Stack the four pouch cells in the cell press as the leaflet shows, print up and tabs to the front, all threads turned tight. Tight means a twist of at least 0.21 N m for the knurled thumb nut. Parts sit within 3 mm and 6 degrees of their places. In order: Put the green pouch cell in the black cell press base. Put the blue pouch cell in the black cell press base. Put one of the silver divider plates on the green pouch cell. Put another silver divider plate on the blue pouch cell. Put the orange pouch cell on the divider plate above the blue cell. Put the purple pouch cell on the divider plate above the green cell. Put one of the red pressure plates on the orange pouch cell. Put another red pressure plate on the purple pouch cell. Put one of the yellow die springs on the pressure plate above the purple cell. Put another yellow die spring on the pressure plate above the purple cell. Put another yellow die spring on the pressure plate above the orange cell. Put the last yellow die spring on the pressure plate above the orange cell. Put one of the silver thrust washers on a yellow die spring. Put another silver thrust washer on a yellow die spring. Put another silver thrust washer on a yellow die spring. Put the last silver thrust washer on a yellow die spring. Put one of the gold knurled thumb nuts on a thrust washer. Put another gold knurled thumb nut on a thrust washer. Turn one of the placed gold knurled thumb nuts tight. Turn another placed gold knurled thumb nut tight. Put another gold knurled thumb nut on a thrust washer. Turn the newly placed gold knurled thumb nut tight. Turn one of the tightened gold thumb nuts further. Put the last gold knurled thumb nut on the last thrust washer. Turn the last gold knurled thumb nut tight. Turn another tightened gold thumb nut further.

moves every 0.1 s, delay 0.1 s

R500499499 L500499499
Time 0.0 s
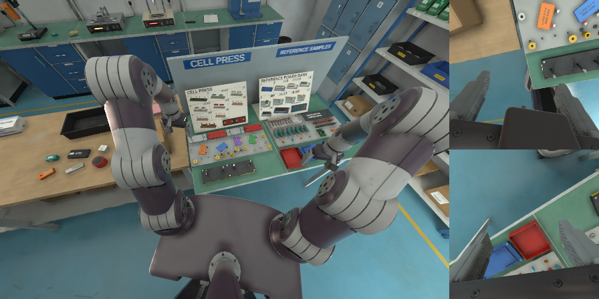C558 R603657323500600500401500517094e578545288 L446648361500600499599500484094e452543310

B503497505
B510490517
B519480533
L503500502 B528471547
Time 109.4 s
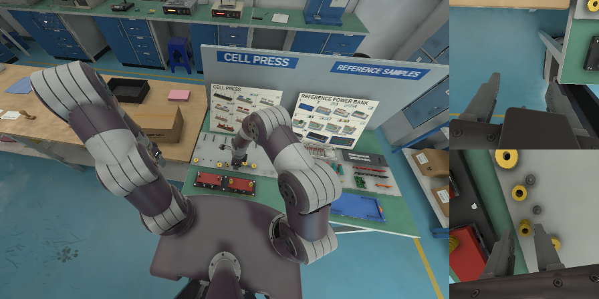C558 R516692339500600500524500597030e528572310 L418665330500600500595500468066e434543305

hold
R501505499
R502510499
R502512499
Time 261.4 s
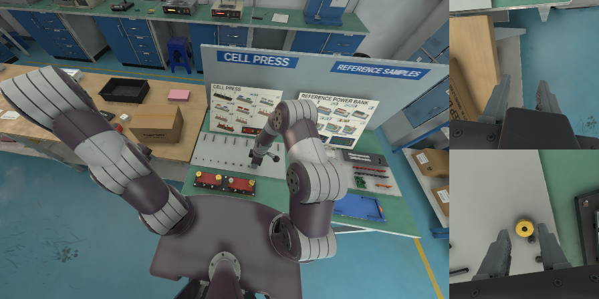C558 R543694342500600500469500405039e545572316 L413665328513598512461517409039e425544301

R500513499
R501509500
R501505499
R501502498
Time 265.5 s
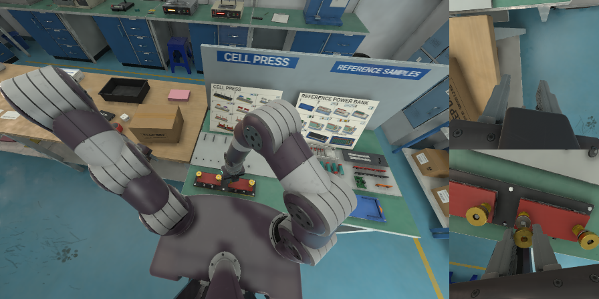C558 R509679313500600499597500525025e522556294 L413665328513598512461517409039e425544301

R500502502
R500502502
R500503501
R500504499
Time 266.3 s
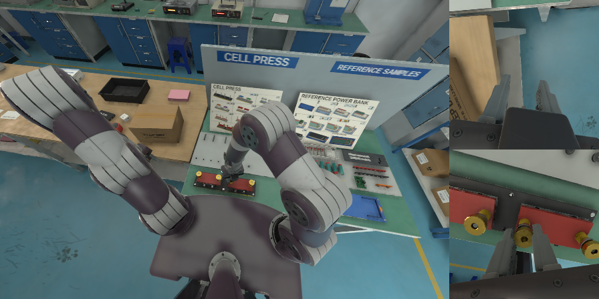C558 R508682315500600499597500525025e521559297 L413665328513598512461517409039e425544301

hold
R501500499500525501500
R501500499500550501500
R501500499500559500500
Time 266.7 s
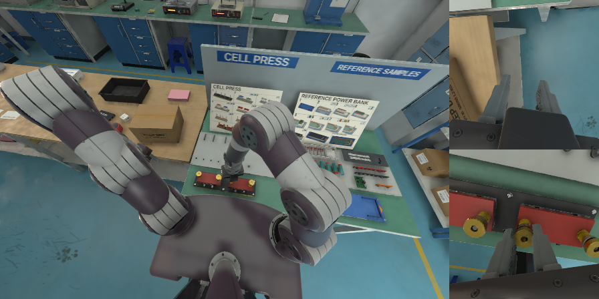C558 R508682315499600499599501510025e521559297 L413665328513598512461517409039e425544301

R501500499500559500500
R501500499500559501500e497499504 Le500500500
R501500498500559501500
R501500498500559500500
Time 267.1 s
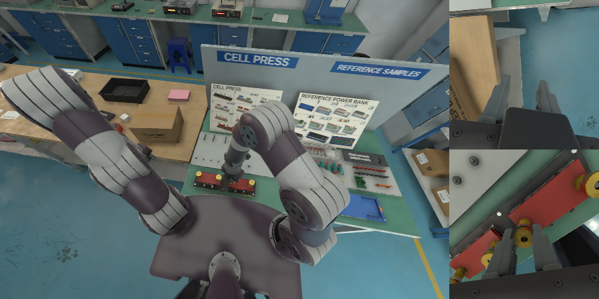C558 R509682315499600500570501429025e521558298 L413665328513598512461517409039e425544301

R501500498500559500500
R501500498500559501500
R500500498500559501500
R500500498500559501500
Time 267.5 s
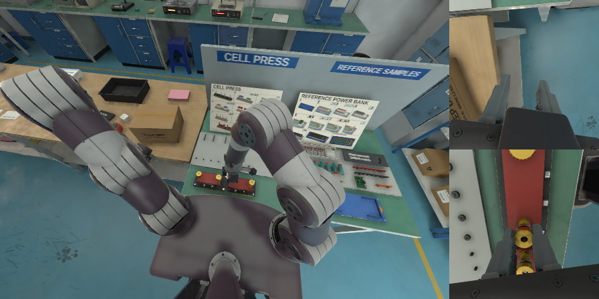C558 R509682315500600501488501401025e520558298 L413665328513598512461517409039e425544301

R500500498500559501500
R500500498500560501500
R500500498500559501500
R500500498500559501500
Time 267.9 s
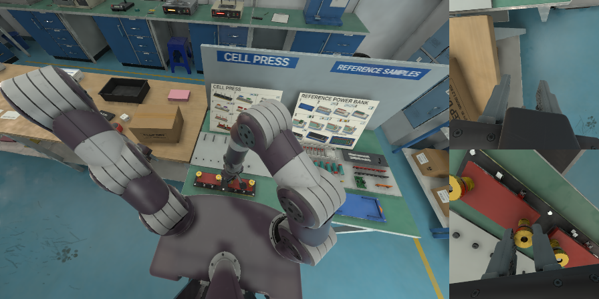C558 R509682315500600501415501448025e520558297 L413665328513598512461517409039e425544301

R500500499500559501500
R500500499500559501500
R500500499500559501500
R500500499500559501500
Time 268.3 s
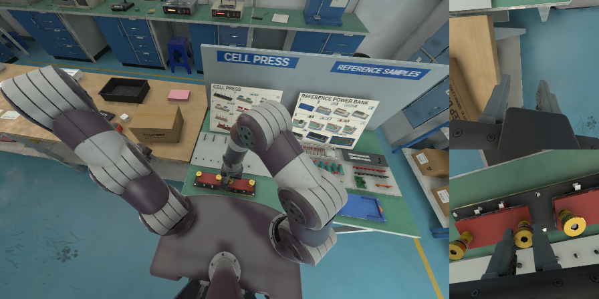C558 R508682315501600500406501534025e520558297 L413665328513598512461517409039e425544301

R500500499500559501500
R500500499500560501500
R500500500501560501500
R500500500501559500500
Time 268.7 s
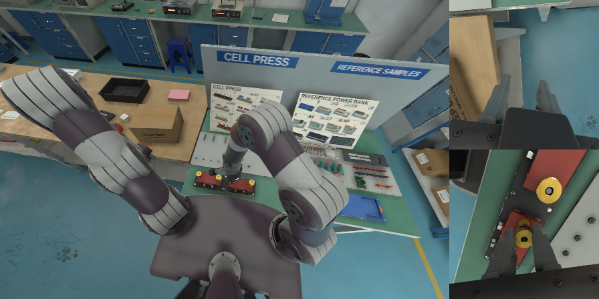C558 R508682315501600499468501595025e520559297 L413665328513598512461517409039e425544301

R500500500500557500500
R500500500501548501500
R501500500501536500512
R501500500500520500500
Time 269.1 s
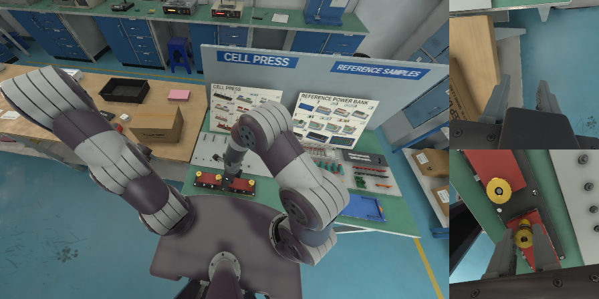C558 R508682315500600499548501588025e520559297 L413665328513598512461517409039e425544301

R500500499
hold
R501499499500496500500
R501499499500476500500
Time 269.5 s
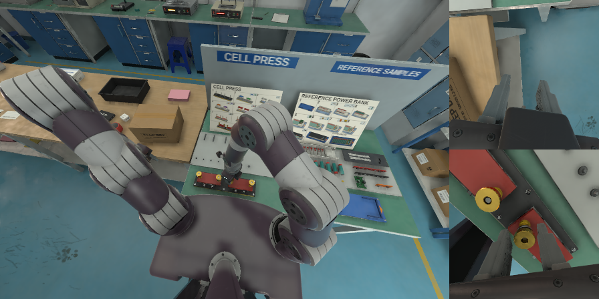C558 R508683315500600499563501578037e521559297 L413665328513598512461517409039e425544301

R501499499501454500500
R501500499501445500500
R501500499500443500500
R501499499500443500500
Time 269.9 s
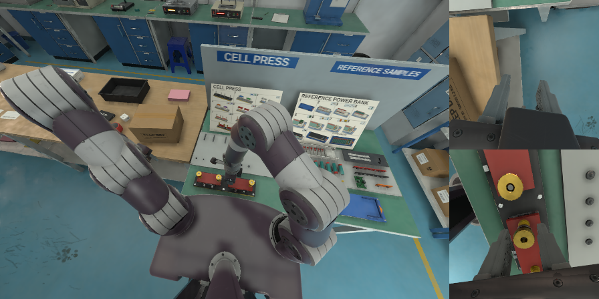C558 R508683315501600500511500599037e520559297 L413665328513598512461517409039e425544301

R501499499500443500500
R501499499500443500500
R501499499500443500500
R501500500500443500500
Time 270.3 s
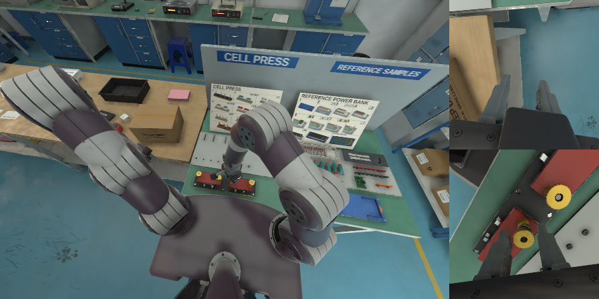C558 R508683315501600500431500572037e520559297 L413665328513598512461517409039e425544301

R501500499500443500500
R501499499500443499500
R501499499500443499500
R500500499500443500500
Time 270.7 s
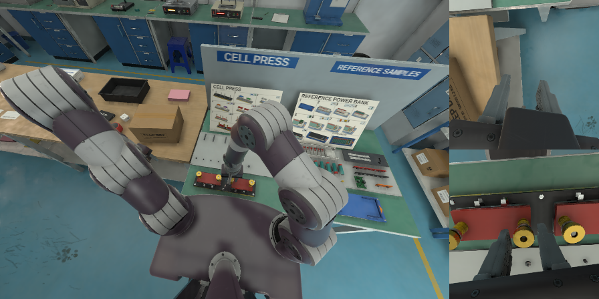C558 R508683315501600501400501494037e520559297 L413665328513598512461517409039e425544301

R500499499500443500500
R501499499500443500500
R501500499500443500500
R501500499500443500500
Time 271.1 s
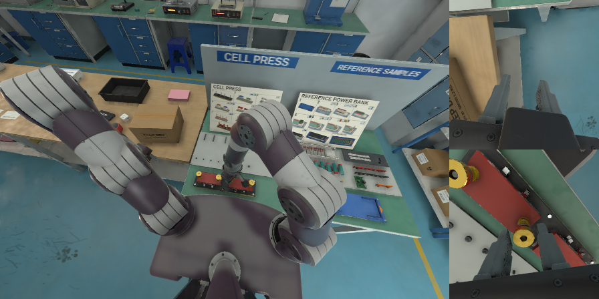C558 R508683315500600501440500420037e520558298 L413665328513598512461517409039e425544301

R501499499500443500500
R501499499501443500500
R501499499501443500500
R500499498500443500500
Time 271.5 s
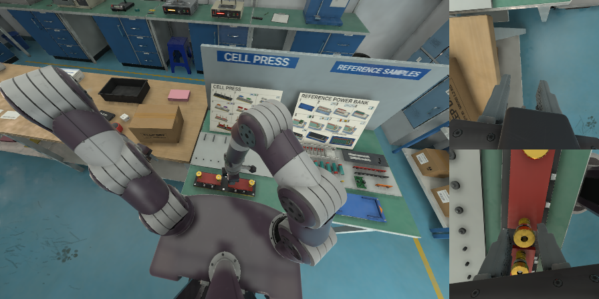C558 R508683315499600500522500403037e520558298 L413665328513598512461517409039e425544301

R500499499500443500500
R501499499500443500500
R501500498500444500500
R501500498501443500500
